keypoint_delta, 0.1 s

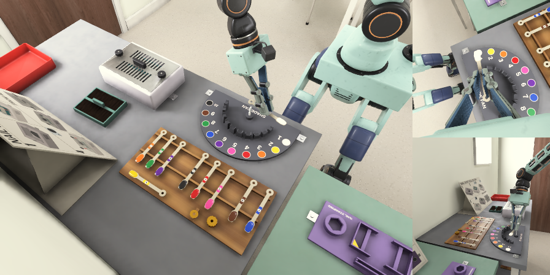R 145 576 500, 34 88 -33, -69 0 -72, 8. Base. Camera 667, -2 82 57, 100 3 0

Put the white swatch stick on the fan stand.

R500504500495501495506501506 B500500500
